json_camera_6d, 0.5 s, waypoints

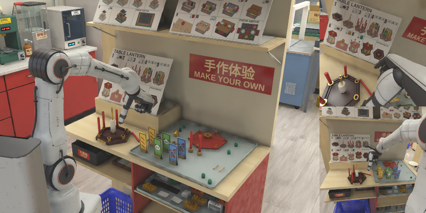R -129 41 1652, -24 80 55, 62 -31 73, 99, tips 21 -15 175, 22 149 176, 9 61 105, -14 57 94, -30 56 85. Base. Camera 831, 0 -92 -39
{"arm": {"position": [-0.129, 0.041, 1.652], "rotation": [-0.749, -0.514, 0.418, 0.615, -0.307, 0.726], "gripper": 0.099, "thumb": [0.021, -0.015, 0.175], "index": [0.022, 0.149, 0.176], "middle": [0.009, 0.061, 0.105], "ring": [-0.014, 0.057, 0.094], "little": [-0.030, 0.056, 0.085]}, "base": [0.000, 0.000, 0.000]}

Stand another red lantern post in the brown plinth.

{"arm": {"position": [-0.124, 0.045, 1.651], "rotation": [-0.736, -0.448, 0.507, 0.655, -0.282, 0.702], "gripper": 0.073, "thumb": [0.021, 0.001, 0.176], "index": [0.021, 0.126, 0.178], "middle": [0.009, 0.061, 0.105], "ring": [-0.014, 0.057, 0.094], "little": [-0.030, 0.056, 0.084]}, "base": [0.000, 0.000, 0.000]}
